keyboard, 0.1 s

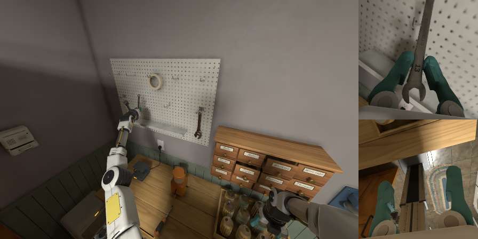R 351 619 232, 0 100 0, 90 0 -43, 72. L -298 329 802, 1 4 100, 99 -14 -1, 14. Camera 1024, 0 46 89, 100 0 0

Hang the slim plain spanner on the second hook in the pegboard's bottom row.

L> a3 f8 w2 x13
